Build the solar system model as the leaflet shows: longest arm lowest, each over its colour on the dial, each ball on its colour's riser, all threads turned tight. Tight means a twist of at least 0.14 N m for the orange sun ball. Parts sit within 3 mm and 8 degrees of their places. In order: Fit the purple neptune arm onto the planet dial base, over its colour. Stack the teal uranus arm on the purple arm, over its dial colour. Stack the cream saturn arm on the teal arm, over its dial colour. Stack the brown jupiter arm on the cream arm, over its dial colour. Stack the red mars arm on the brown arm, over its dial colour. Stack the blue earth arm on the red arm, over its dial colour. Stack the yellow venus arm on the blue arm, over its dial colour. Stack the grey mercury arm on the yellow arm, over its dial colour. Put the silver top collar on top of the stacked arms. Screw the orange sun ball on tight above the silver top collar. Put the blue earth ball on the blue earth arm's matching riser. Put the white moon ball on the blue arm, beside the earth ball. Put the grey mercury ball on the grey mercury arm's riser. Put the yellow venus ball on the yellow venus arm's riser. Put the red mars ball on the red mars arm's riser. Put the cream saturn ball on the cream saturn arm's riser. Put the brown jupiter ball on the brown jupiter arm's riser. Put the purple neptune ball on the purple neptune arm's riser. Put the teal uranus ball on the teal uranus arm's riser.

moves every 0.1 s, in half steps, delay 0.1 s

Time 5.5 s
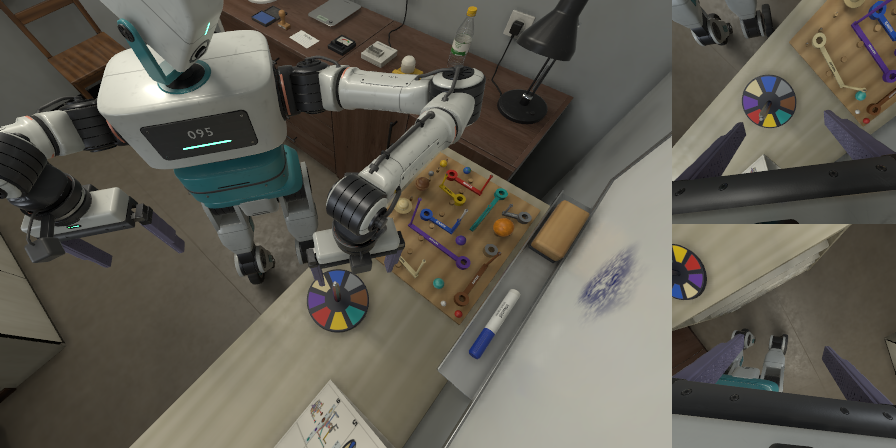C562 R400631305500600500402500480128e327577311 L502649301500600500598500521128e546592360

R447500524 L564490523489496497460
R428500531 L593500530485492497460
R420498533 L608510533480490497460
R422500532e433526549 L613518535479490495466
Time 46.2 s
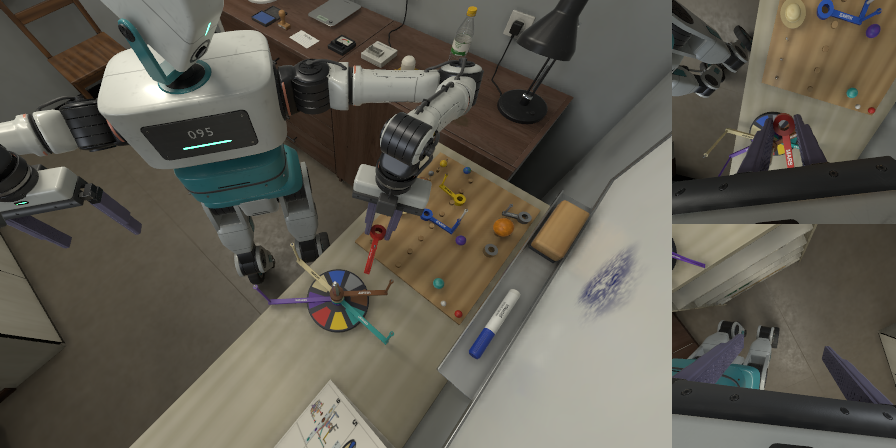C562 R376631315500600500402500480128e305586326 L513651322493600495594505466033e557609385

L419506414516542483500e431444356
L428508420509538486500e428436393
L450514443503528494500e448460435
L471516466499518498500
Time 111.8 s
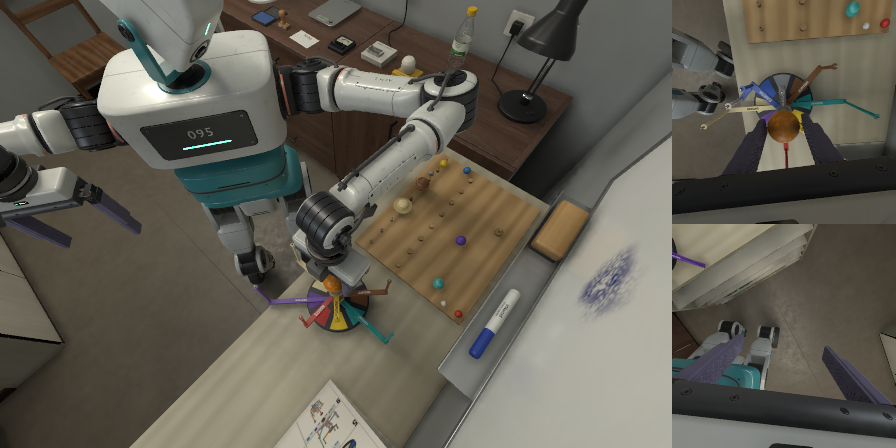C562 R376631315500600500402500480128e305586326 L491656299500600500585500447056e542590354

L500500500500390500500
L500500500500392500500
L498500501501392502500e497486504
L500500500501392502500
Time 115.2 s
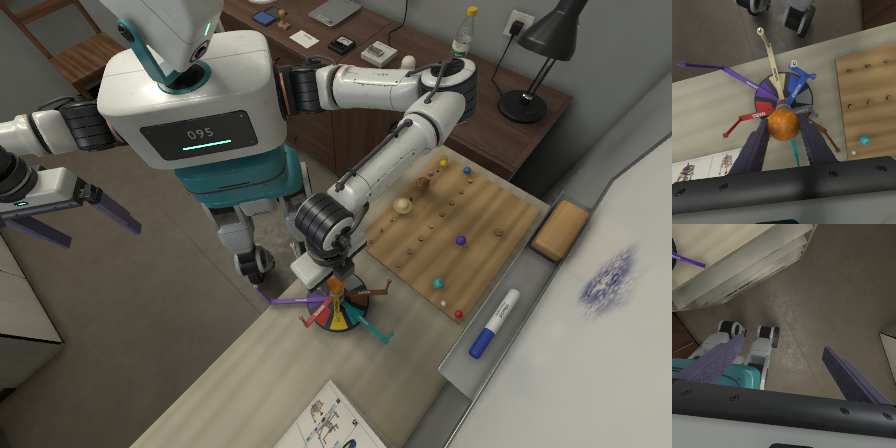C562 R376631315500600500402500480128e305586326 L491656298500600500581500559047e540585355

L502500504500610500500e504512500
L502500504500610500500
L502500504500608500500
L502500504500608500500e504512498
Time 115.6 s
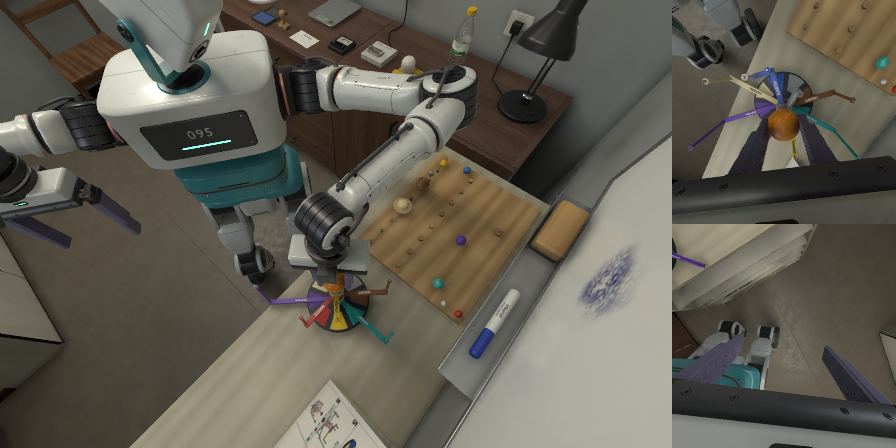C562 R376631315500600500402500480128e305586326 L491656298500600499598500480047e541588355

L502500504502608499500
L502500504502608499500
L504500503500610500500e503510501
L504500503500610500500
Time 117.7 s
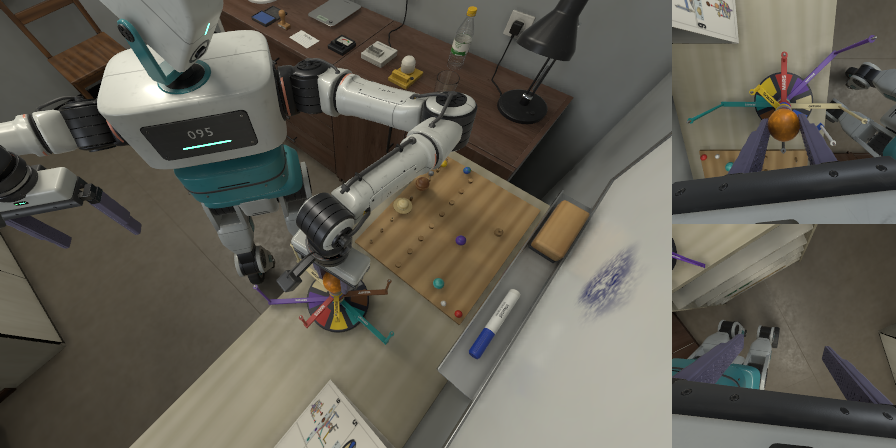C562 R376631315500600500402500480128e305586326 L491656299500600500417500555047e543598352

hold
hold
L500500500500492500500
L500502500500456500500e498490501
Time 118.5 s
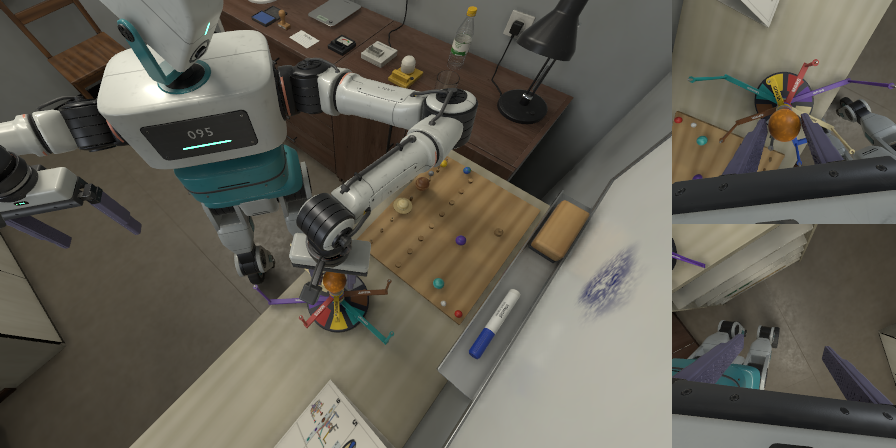C562 R376631315500600500402500480128e305586326 L491657299500600500400500504056e543597353

L500500500500394500500
L500500500500396500500
L500500500500396500500e498492501
L500500500500394500500
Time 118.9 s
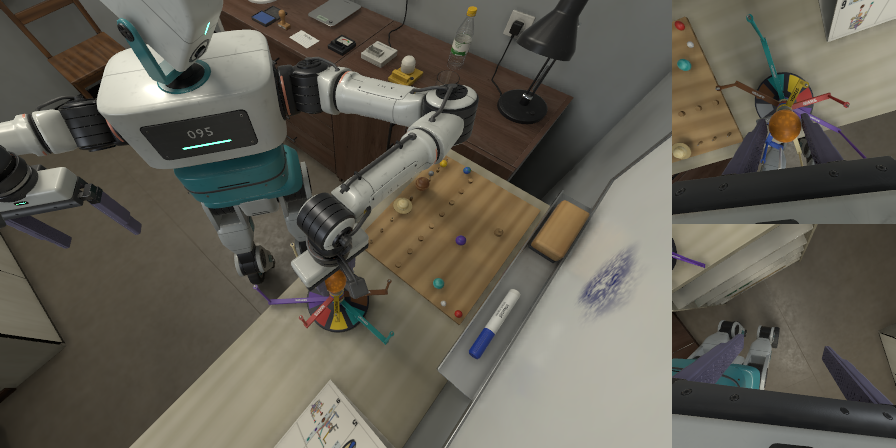C562 R376631315500600500402500480128e305586326 L491657299500600500428500431056e543595353

L500500500500394500500e496486502
L500500500500394500500
L500498500500394500500
L500500500500396500500e498490501
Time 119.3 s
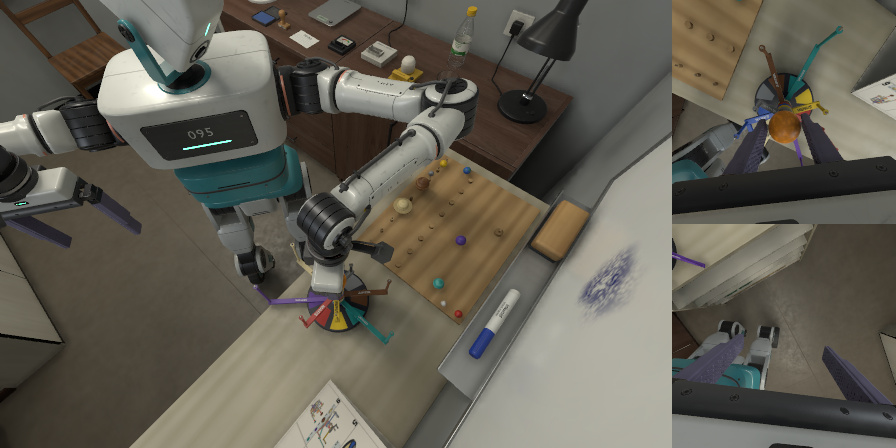C562 R376631315500600500402500480128e305586326 L491656298500600499501499400056e542593354

L500500500500404500500
L500500500501440502500
L500500500501478502500
hold
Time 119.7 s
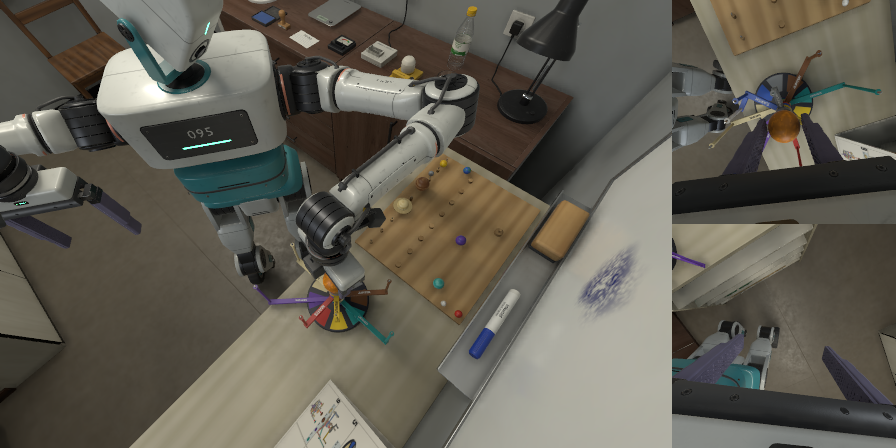C562 R376631315500600500402500480128e305586326 L491656299500600500562500421056e542592354

L500500500500502500497
hold
hold
hold
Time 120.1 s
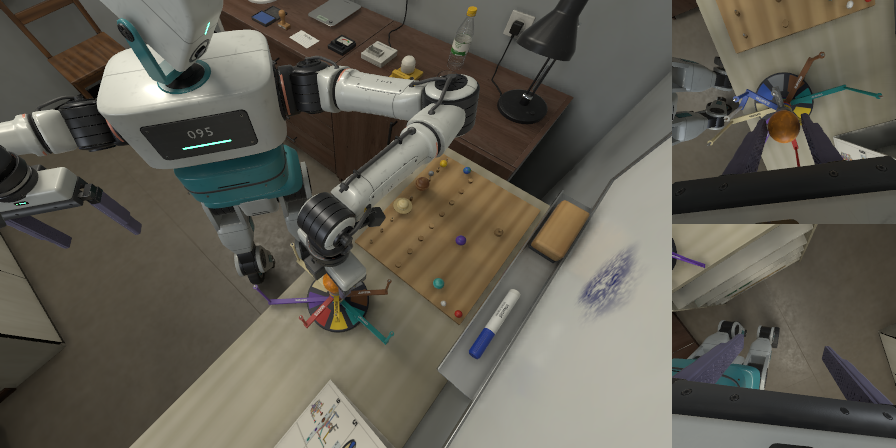C562 R376631315500600500402500480128e305586326 L491656298499600500563500422056e542592354

hold
L500500500500500500497
hold
L500500500500500500497
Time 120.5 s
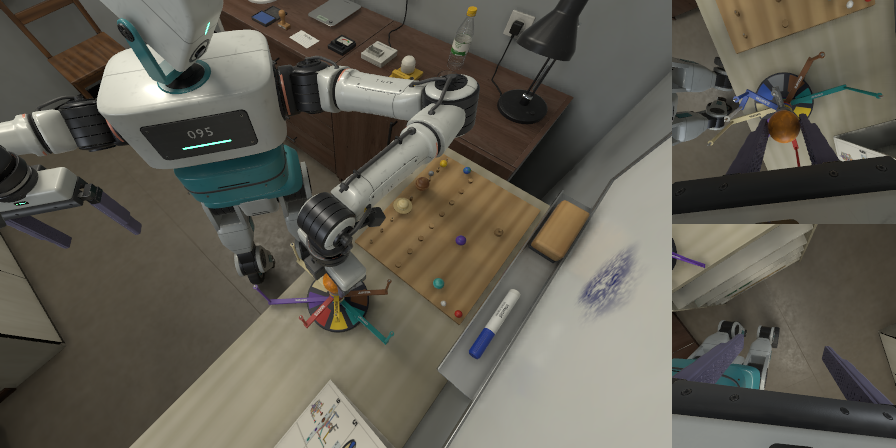C562 R376631315500600500402500480128e305586326 L491656299499600500563500422050e542592354

hold
L500500500500500500497
L500500500500506500500
L500500500500544500500e497496499
L500500500500584500500
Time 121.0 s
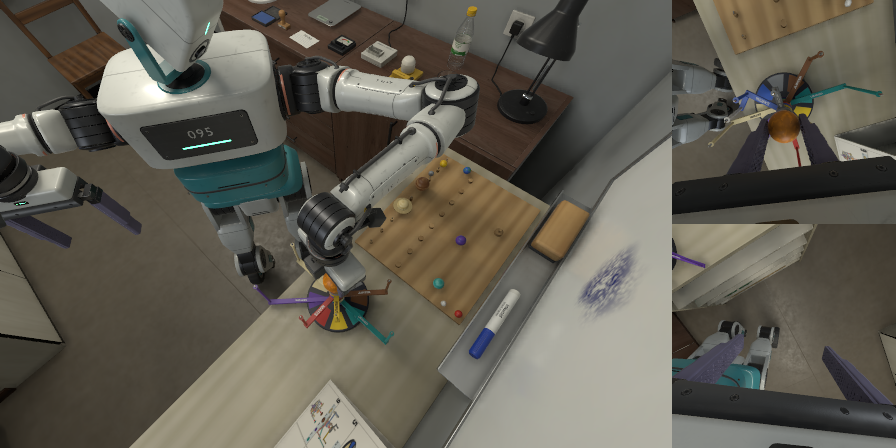C562 R376631315500600500402500480128e305586326 L491656299499600500561500421049e542592354

L500500500499600498500
L500500500499602498500
L500500500500604500500e501508497
L501500502500604500500
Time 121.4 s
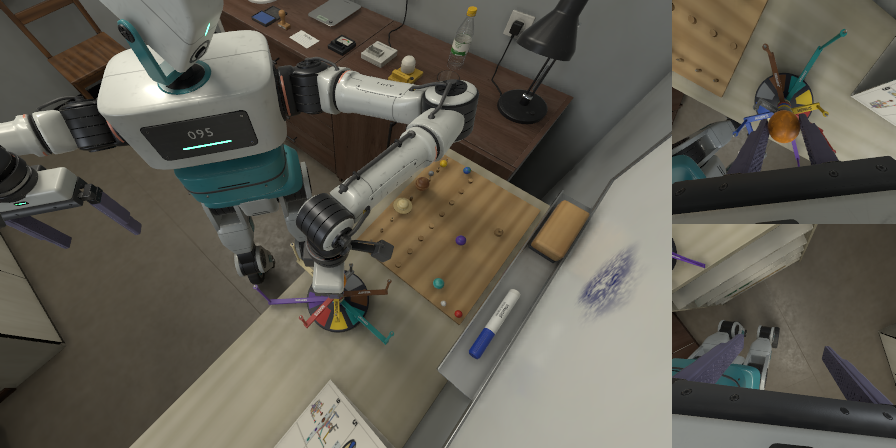C562 R376631315500600500402500480128e305586326 L491656298500600500486500401049e542594354

L499500503500604500500
L499500503500604500500e503506501
L499500503500602500500
L499500503500602500500
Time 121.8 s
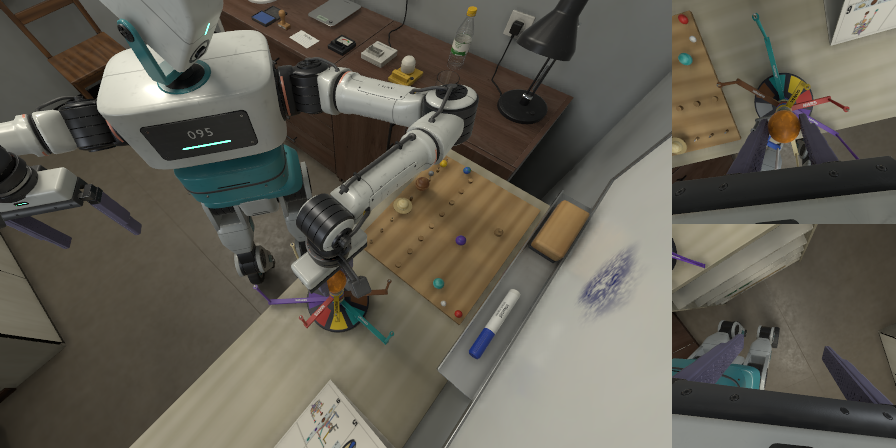C562 R376631315500600500402500480128e305586326 L491657298500600500419500441049e543595353

L502500504500604500500e503510501
L502500504500598500500
L502500504502560499500
L502500504502520499500
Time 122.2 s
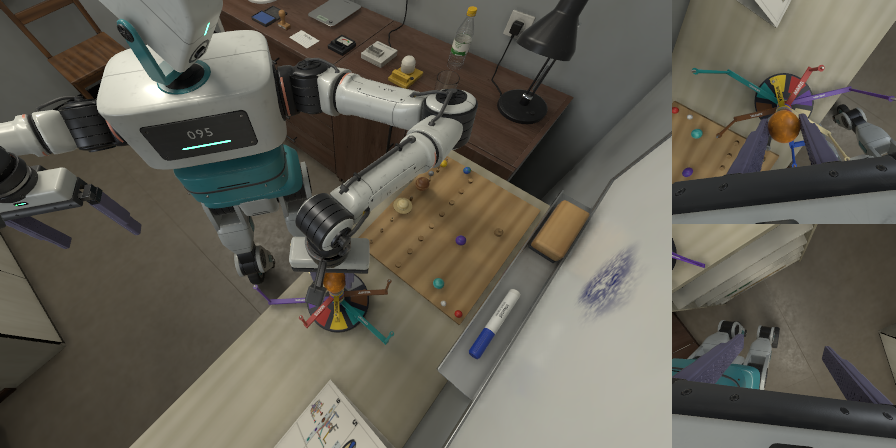C562 R376631315500600500402500480128e305586326 L491657298500600500400500509049e543597353

hold
hold
L502500504500512500500
L502500504500526500500
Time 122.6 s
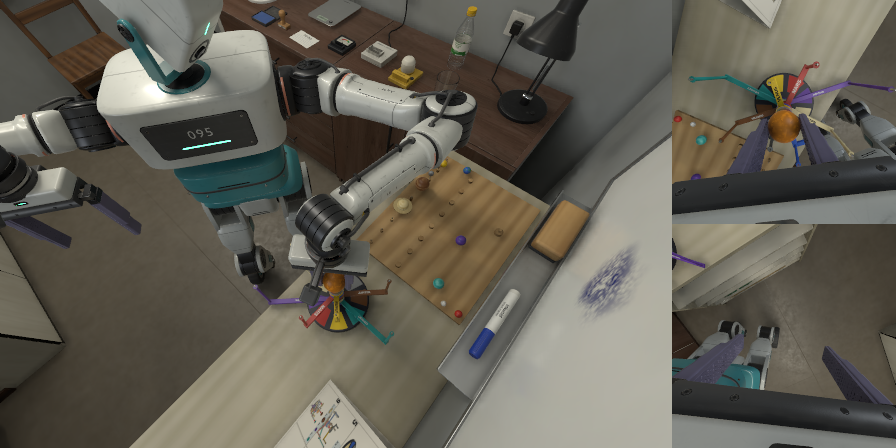C562 R376631315500600500402500480128e305586326 L491657298500600500401500514049e543598352

L504500503500530500500
L503500501502528499500e501496502
L503500501502518499500
hold
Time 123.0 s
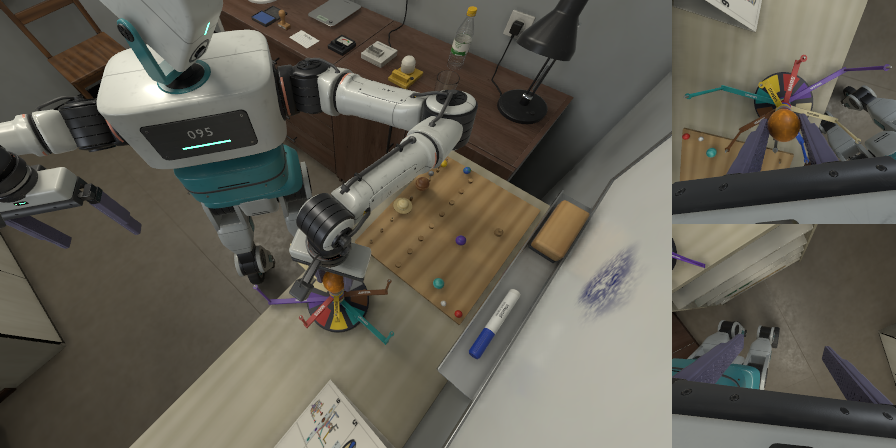C562 R376631315500600500402500480128e305586326 L491657299500600500405500531049e543598353

L502500499499502498497
hold
hold
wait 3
L503500501500530500500
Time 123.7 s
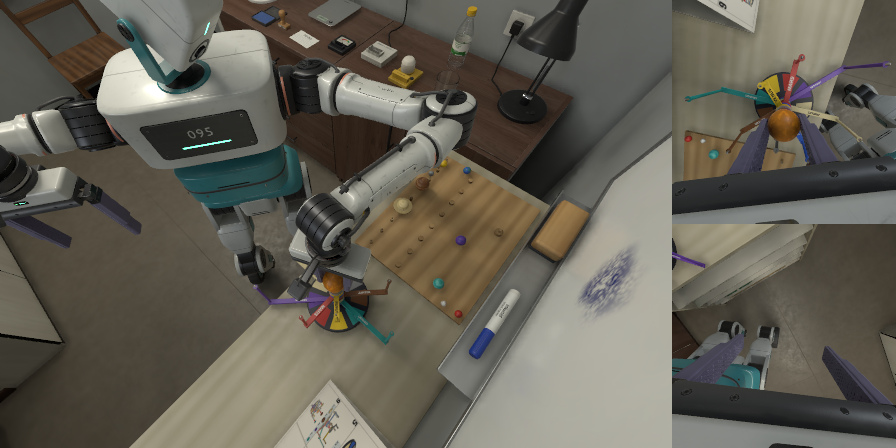C562 R376631315500600500402500480128e305586326 L491657299500600500406500534048e543598353

L503500501500554500500
L503500501500540500500
hold
hold
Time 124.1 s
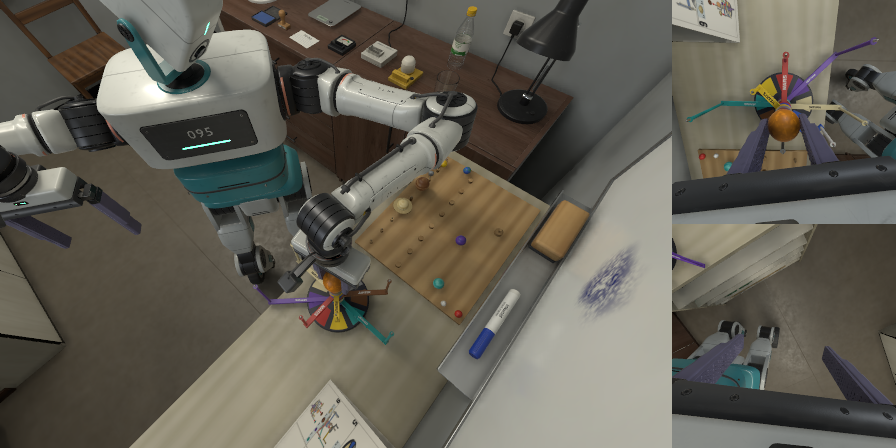C562 R376631315500600500402500480128e305586326 L491657299500600500416500554048e543599353

L501500502501504497509
hold
hold
hold
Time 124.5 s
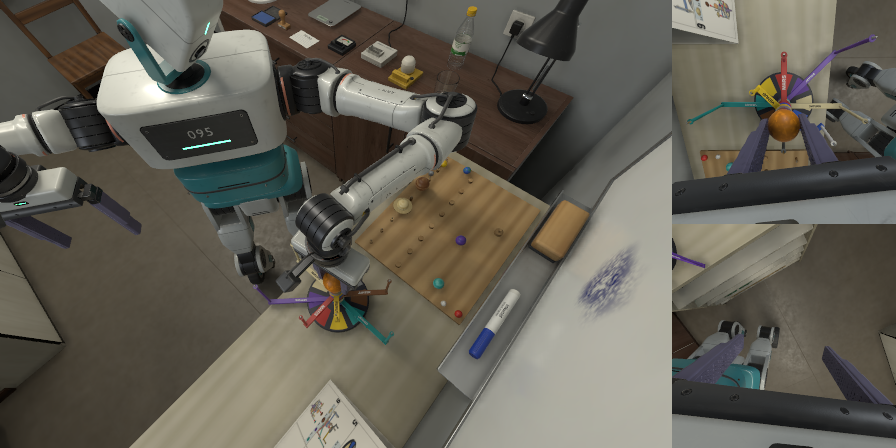C562 R376631315500600500402500480128e305586326 L491657299500600500417500556048e543599352

hold
hold
L499498498
L500484500
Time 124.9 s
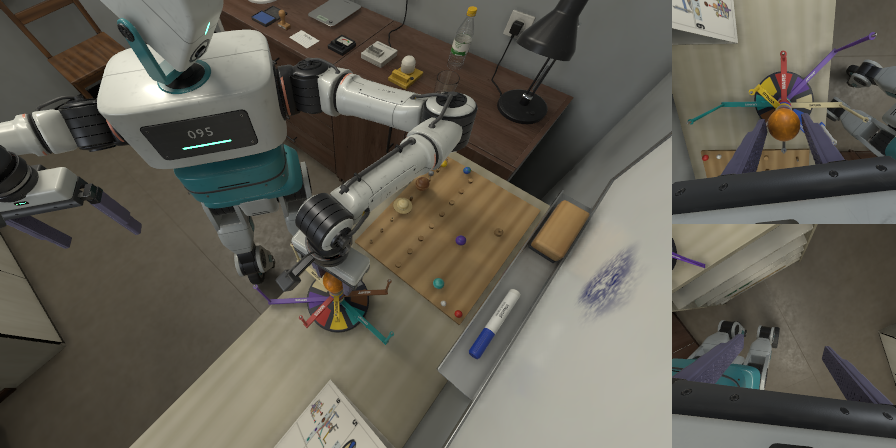C562 R376631315500600500402500480128e305586326 L491657299500600500418500557057e543598352

L506468506498496501500
L526458524498478501500
L550460548498456501477e536488565
L569478570496438502500e547496593
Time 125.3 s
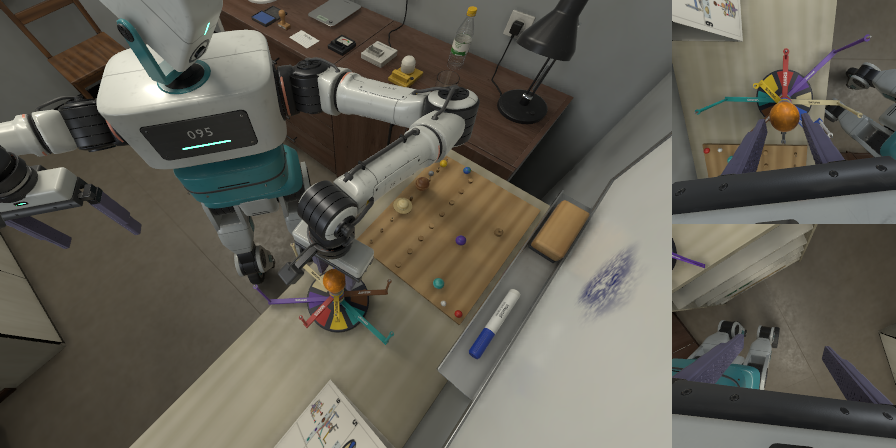C562 R376631315500600500402500480128e305586326 L494650301500600500414500551057e544597355

L582496583496428502500
L586508586496424502500
L586516586496424500500
L586522586496424497500
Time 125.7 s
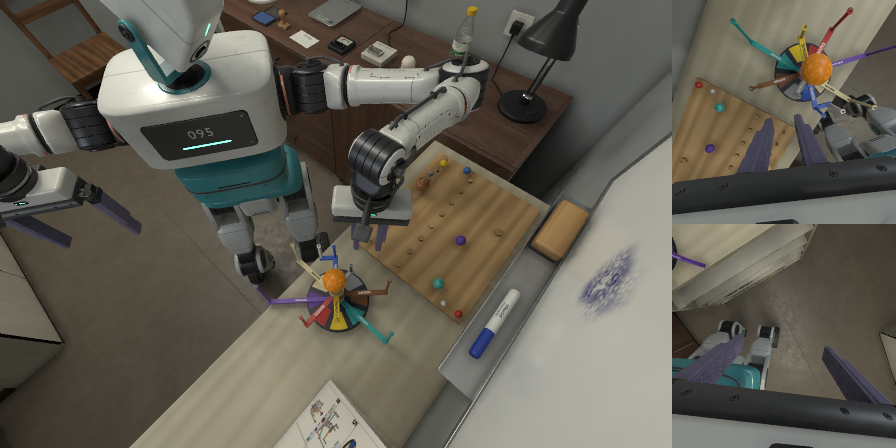C562 R376631315500600500402500480128e305586326 L509648316500600496400500508034e555600379

L586526586496422497500
L585528584496424497500
L585530584498424496500
L585530584498424496500
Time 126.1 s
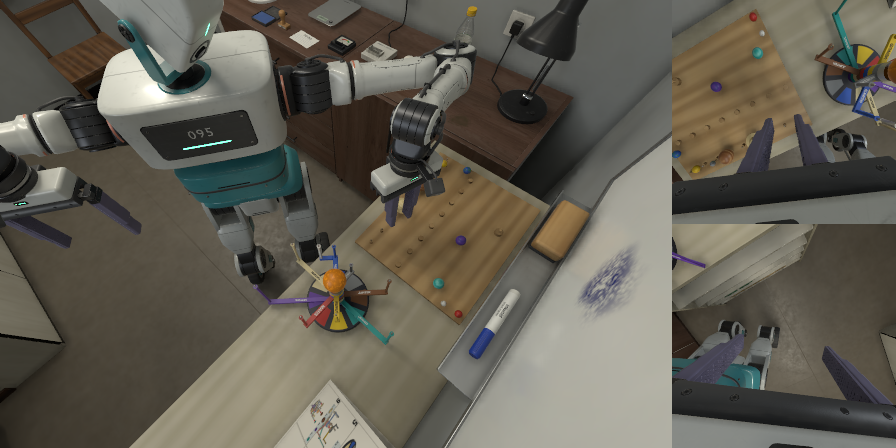C562 R376631315500600500402500480128e305586326 L530654337504600492416499445034e557610407

L585532584500426496500e468542598
L584536582500426496500e463528588
L583538581500426496500e457498590
L584536582501426493500e456476580
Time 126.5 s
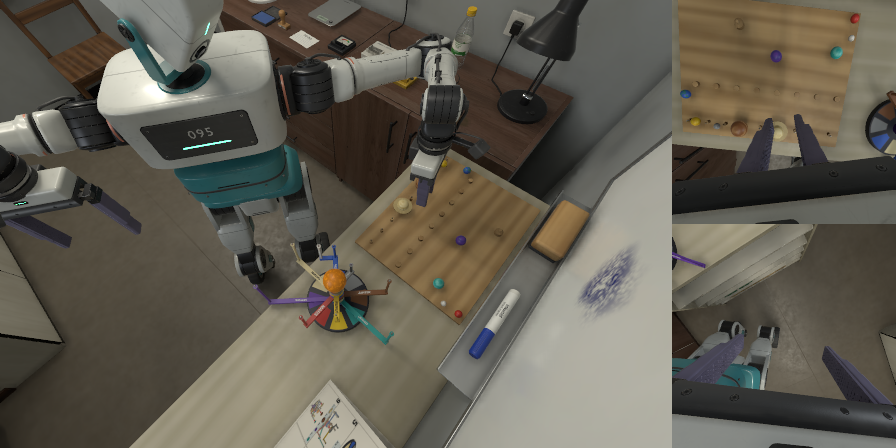C562 R376631315500600500402500480128e305586326 L548661355510599495460499408034e550618430

L584536582501426493500
L583538581501426493500
L583542581502428495500
L581544581503428494500e482502521
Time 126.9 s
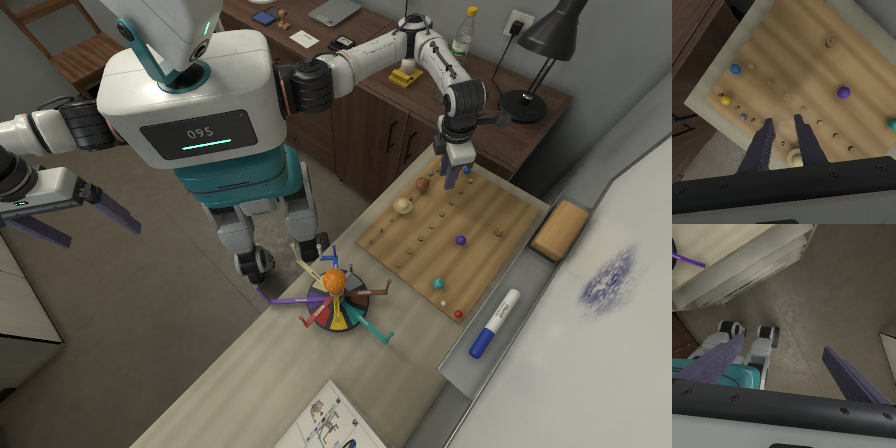C562 R376631315500600500402500480128e305586326 L567670374515599502517500401034e540615445

L580544580503428494500e489502513
L576546575503432494500e496500505
L570548569504438495500e503502496
L550540548503456496500e505508493
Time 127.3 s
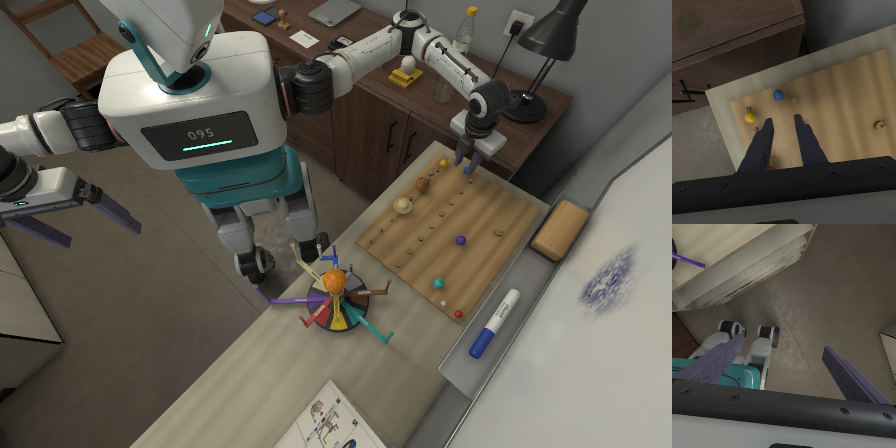C562 R376631315500600500402500480128e305586326 L585680392514598513566500425034e538615448

L529530525501474497500e503506496
L512516510501488497500e504498495
Le500502500
hold
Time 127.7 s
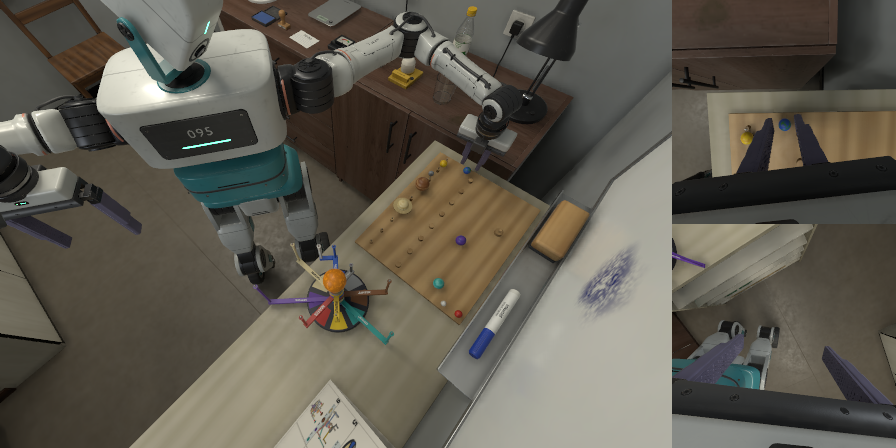C562 R376631315500600500402500480128e305586326 L592686399512598517582500443034e538615447

hold
L499506498
L499514498
L499524498
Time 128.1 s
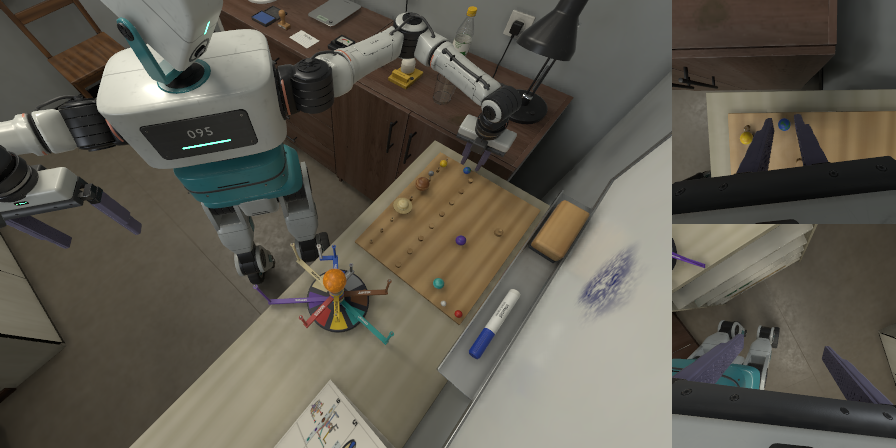C562 R376631315500600500402500480128e305586326 L592686399512598517582500443034e538616447

L499532498
L499528498
L499518498498500501466
hold
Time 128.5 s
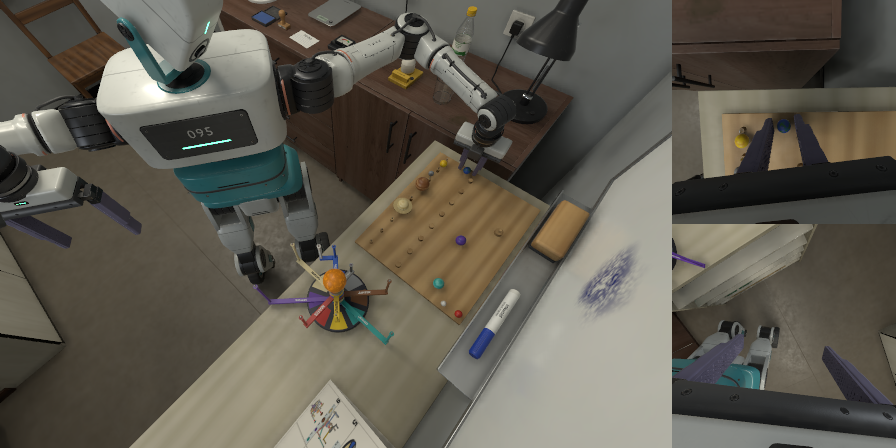C562 R376631315500600500402500480128e305586326 L592693399512598517582500443034e539616446

hold
L500500500
hold
hold
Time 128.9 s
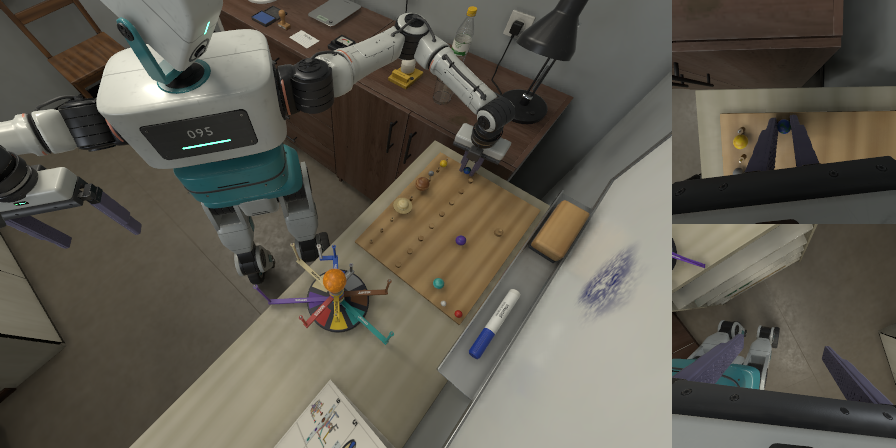C562 R376631315500600500402500480128e305586326 L592694399512598517582500443021e539616447

L499498498
L493486495
L480470488
L452458473
L427450455e500500500
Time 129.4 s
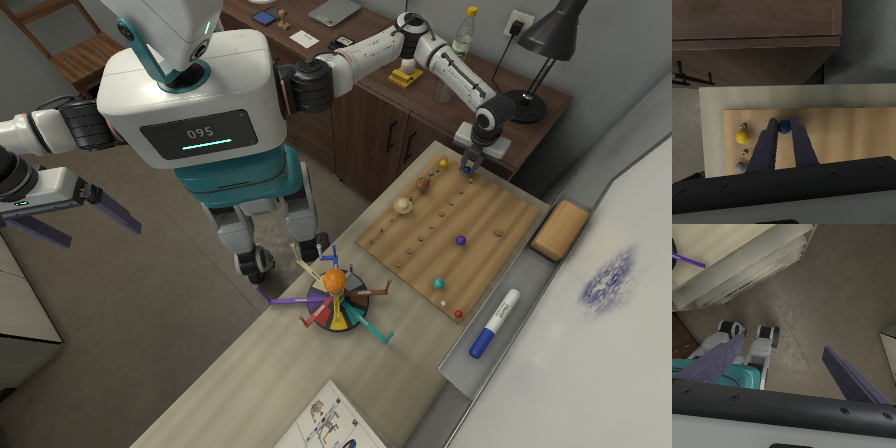C562 R376631315500600500402500480128e305586326 L590690397512598516582500443021e538616447

L412450445e507502492
L406452441
L404452438e525478471
Re498500501 L403454436e532464458
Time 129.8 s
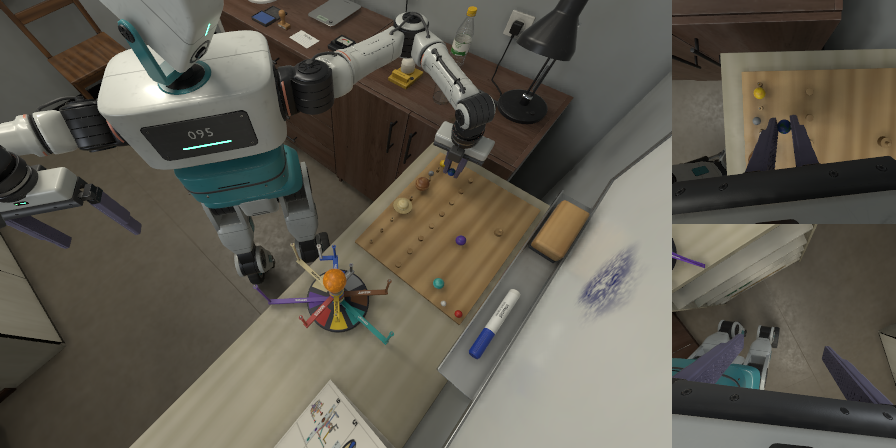C562 R376631315500600500402500480128e305586326 L572679386513598516582499443021e539615446

Re496500502 L404458433e537464446
L403460431e541476433
L403460431e546500412
L405460430
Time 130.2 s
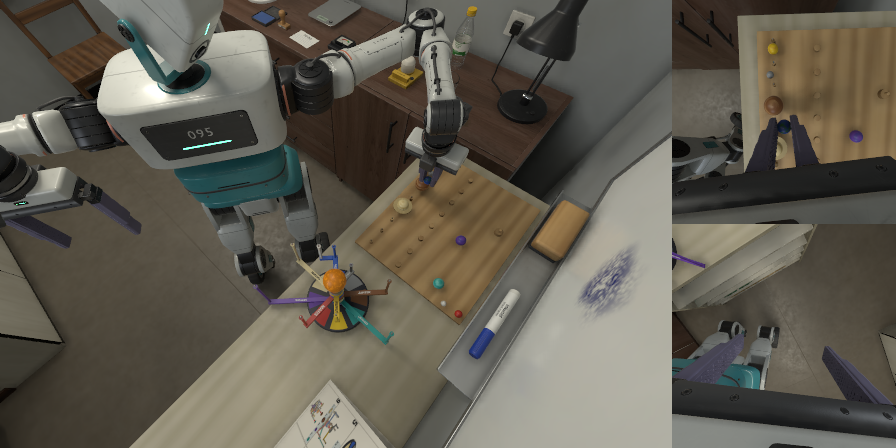C562 R376631315500600500402500480128e305586326 L551669371513598517582499443021e547608435

L405462428
L404462426
L407464427
Re502500499 L410466428e509488358
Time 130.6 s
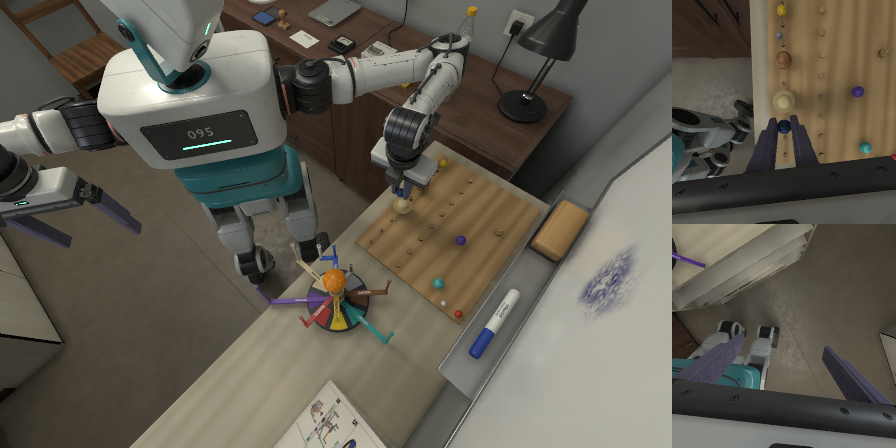C562 R376631315500600500402500480128e305586326 L530661356513598517582499443021e556610409

L409466426e491472358
L408466424e477456367
L411472425e466444384
L419478427e456430403
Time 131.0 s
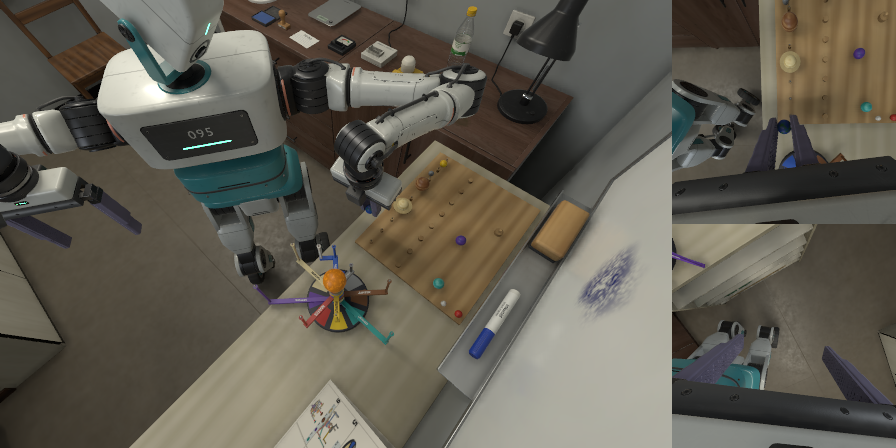C562 R376631315500600500402500480128e305586326 L510653340513598517582499443021e555605377

L439490444e462442436
L463500463e473468462
L482504483
hold
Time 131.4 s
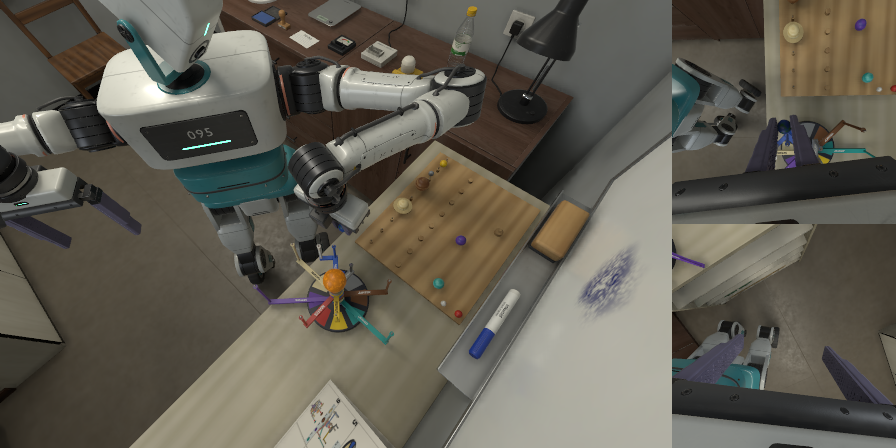C562 R376631315500600500402500480128e305586326 L497650328513598518582499443021e547593361

hold
hold
L494502489
L488504481
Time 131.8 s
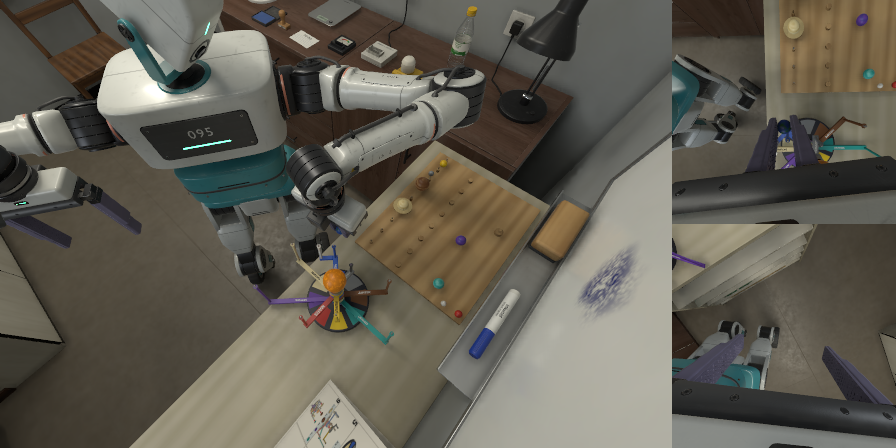C562 R376631315500600500402500480128e305586326 L495651327512598517582500443021e547593361

L484506474
L483506473
L487506480
L493506490
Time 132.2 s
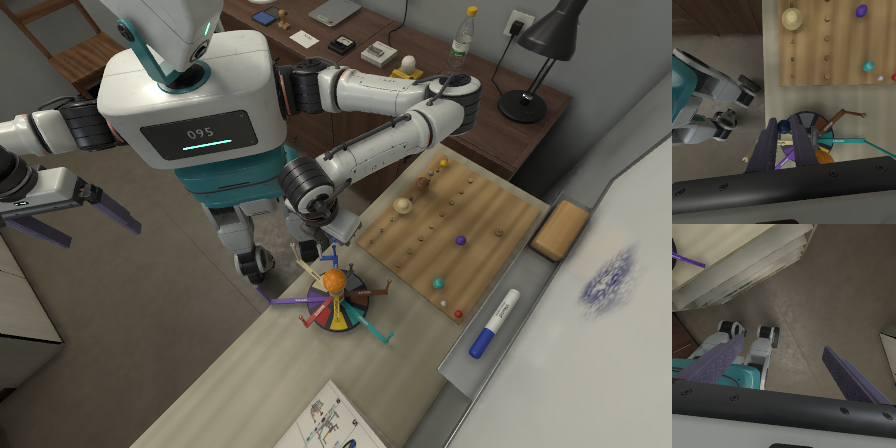C562 R376631315500600500402500480128e305586326 L492652322512598517582500443021e543593356

L497506495
L499508498
L500512500
L500514500
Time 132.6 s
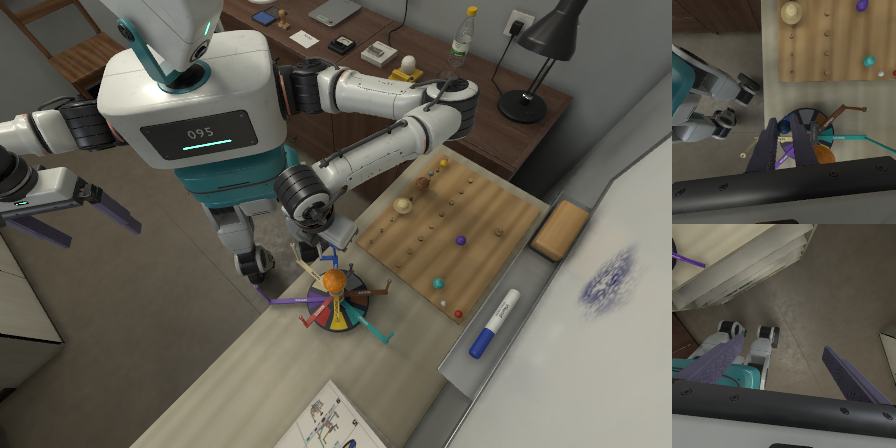C562 R376631315500600500402500480128e305586326 L491653320512598517582500443021e543593354

L500512500
L500510500
hold
hold
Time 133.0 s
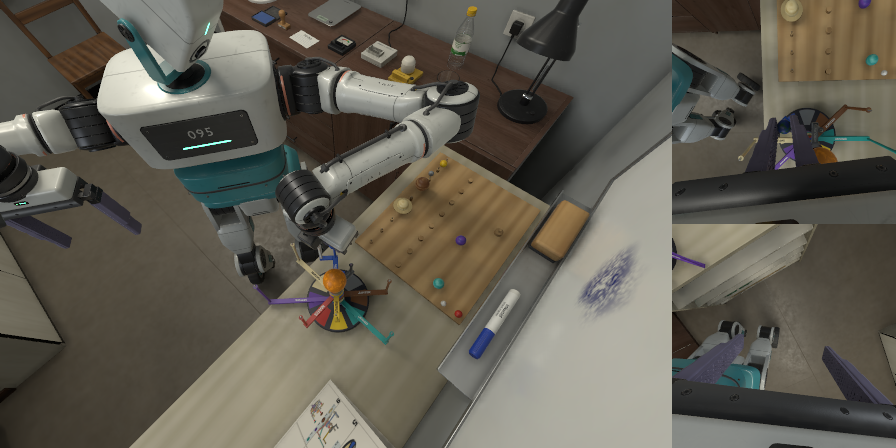C562 R376631315500600500402500480128e305586326 L491656320512598517582500443021e543595354

hold
L500500500500500500511
hold
hold
hold
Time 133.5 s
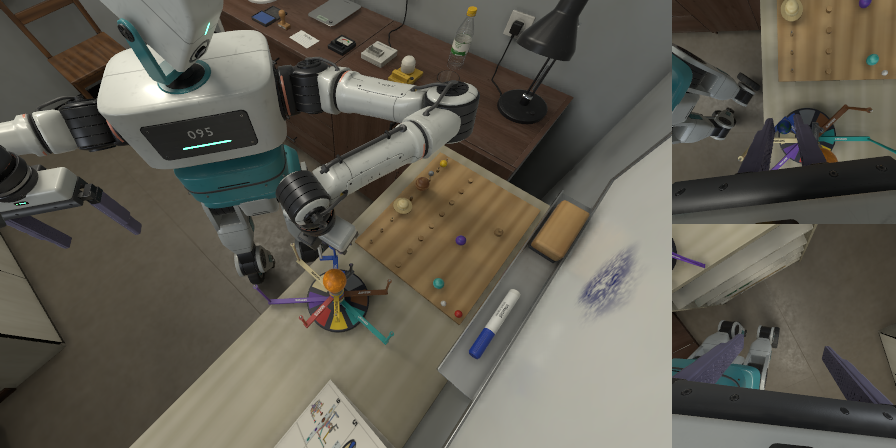C562 R376631315500600500402500480128e305586326 L491656320512598517582500443032e543595354

L500490500
L500476500
L512460496502508499500e493472504
L532446488505522497500e493454513
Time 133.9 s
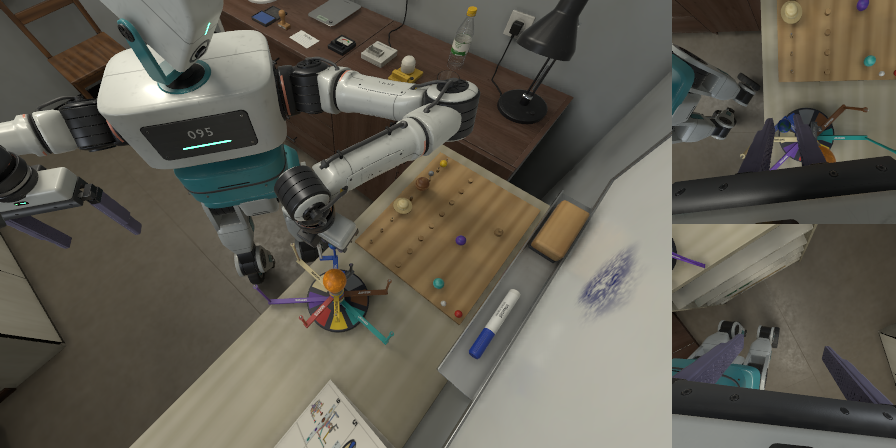C562 R376631315500600500402500480128e305586326 L491652320512598517582500442032e543594354

L559456478508538494493e493450517
L584486467511556490500e492452520
L602512462509568486500e498466522
L606530460508570485500e508494520
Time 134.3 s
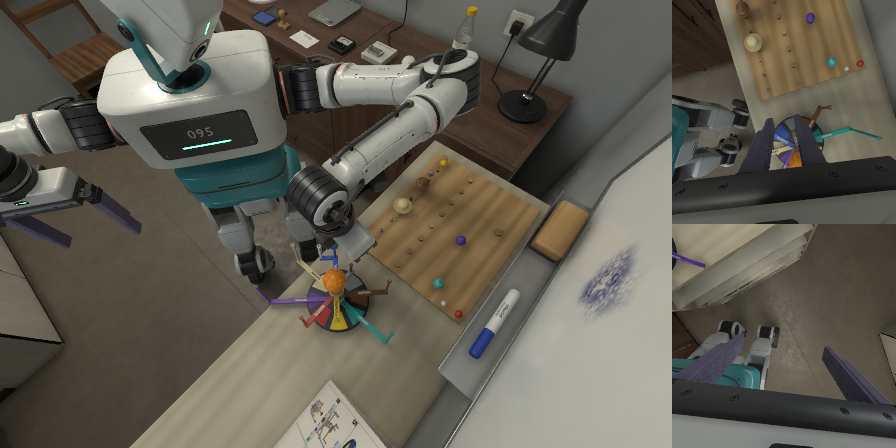C562 R376631315500600500402500480128e305586326 L506646314523596517557501418032e541583358

L606544460505568484500e519518519
L601554460502568483500e526530524
L598558462500566482500
L594562464498564483500
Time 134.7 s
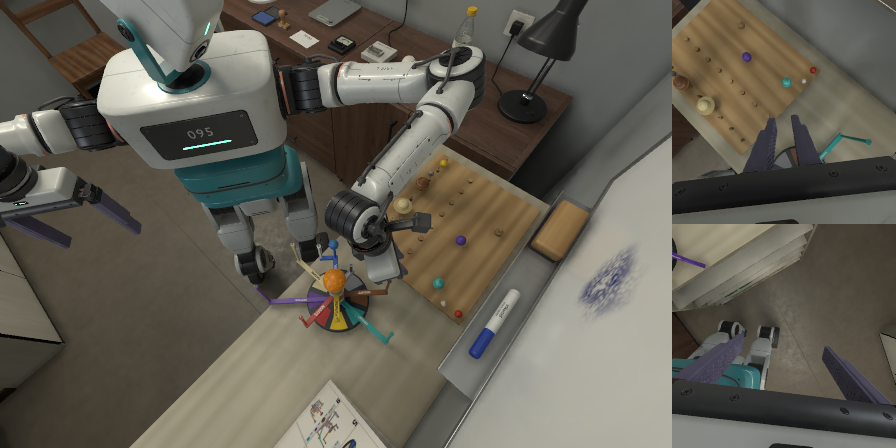C562 R376631315500600500402500480128e305586326 L526654307538592507516501401025e545586362

L592568465496562484500
L591572466494560485500
L581576469495556487500
L571580472493550488500e525556557
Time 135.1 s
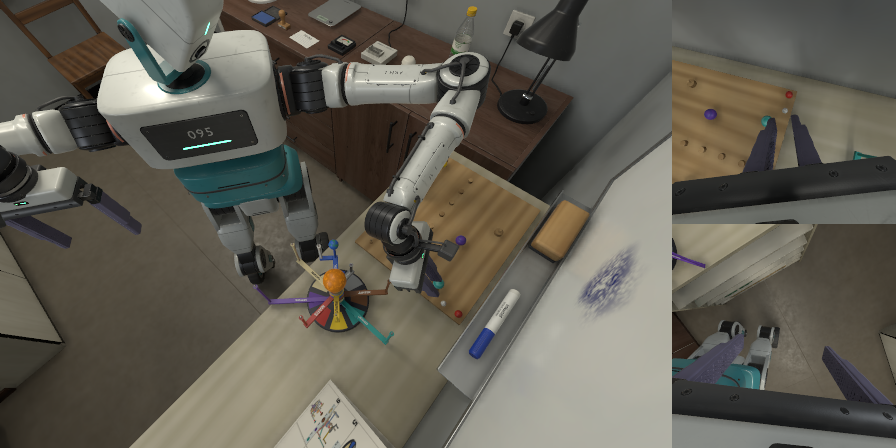C562 R376631315500600500402500480128e305586326 L549671298547586483464501407025e552595373

L554570478494538492500e519550549
L532552488495522496500
L512530493496510497500
L501514497497504499500
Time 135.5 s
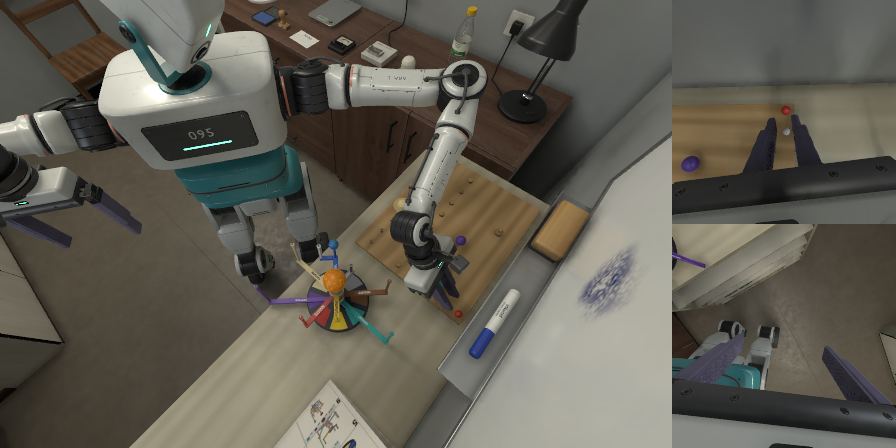C562 R376631315500600500402500480128e305586326 L559684294546583469443501418025e556605381

hold
hold
L500500500
L500504500
L500510500
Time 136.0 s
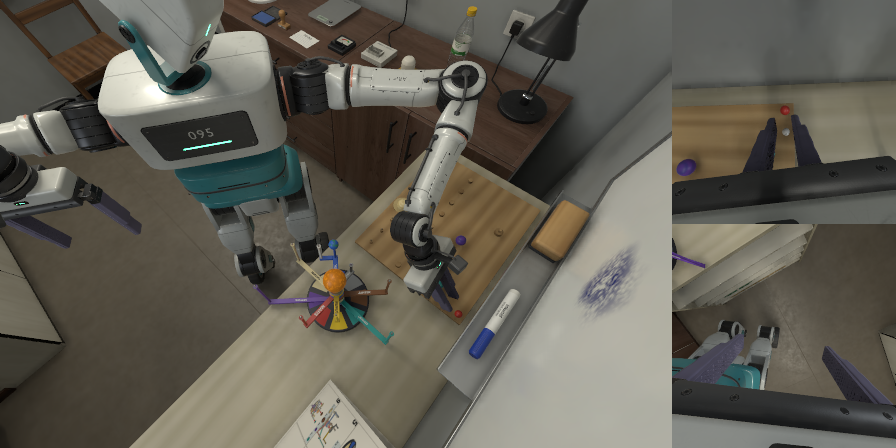C562 R376631315500600500402500480128e305586326 L559685294546583468443500418025e556605382

L498518501
L498528501
L499530503
L500524500
